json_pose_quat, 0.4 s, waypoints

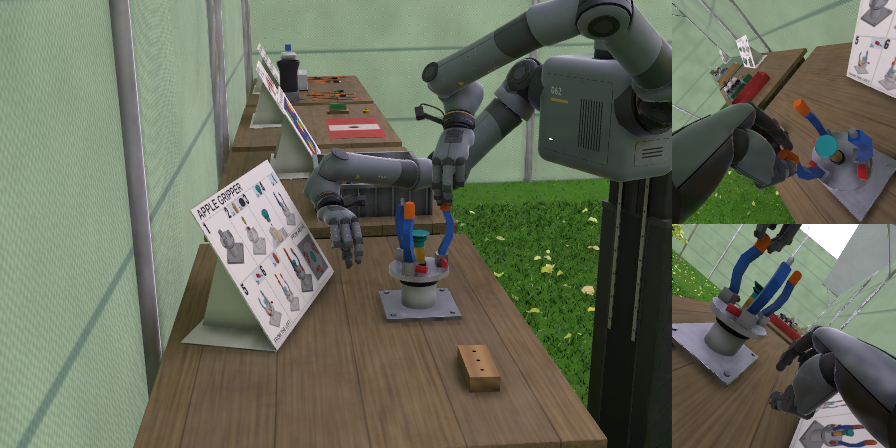R 640 -85 931, 9 49 -86, 15 85 50, 16, tips 16 24 123, 26 69 125, 6 44 75, -13 40 66. L 499 60 1085, 0 3 -100, -66 -75 -3, 12, tips 17 -33 123, 25 -62 124, 6 -61 124, -14 -43 56. Base. Camera 1336 1392 1510, -39 -87 -29, -91 41 -2
{"right": {"position": [0.640, -0.085, 0.931], "rotation": [0.025, 0.086, 0.962, 0.260], "gripper": 0.016, "thumb": [0.016, 0.024, 0.123], "index": [0.026, 0.069, 0.125], "middle": [0.006, 0.044, 0.075], "ring": [-0.013, 0.040, 0.066]}, "left": {"position": [0.499, 0.060, 1.085], "rotation": [0.016, -0.936, 0.352, 0.005], "gripper": 0.012, "thumb": [0.017, -0.033, 0.123], "index": [0.025, -0.062, 0.124], "middle": [0.006, -0.061, 0.124], "ring": [-0.014, -0.043, 0.056]}, "base": [0.000, 0.000, 0.000]}

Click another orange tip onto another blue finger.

{"left": {"position": [0.499, 0.060, 1.086], "rotation": [0.017, -0.936, 0.352, 0.004], "gripper": 0.017, "thumb": [0.017, -0.030, 0.124], "index": [0.025, -0.065, 0.125], "middle": [0.006, -0.063, 0.123], "ring": [-0.013, -0.042, 0.057]}}
